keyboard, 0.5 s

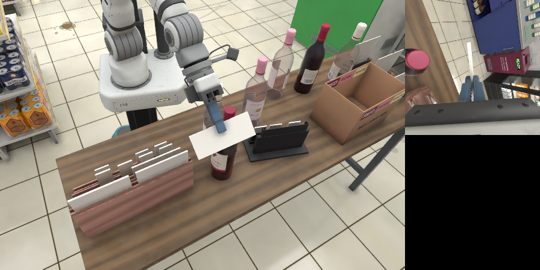R 53 492 432, 38 72 -58, 17 -68 -72, 4. Camera 822, 2 77 64, 100 -2 0

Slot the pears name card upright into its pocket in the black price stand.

> d106 f11 w47 i16 e1 j2 x4
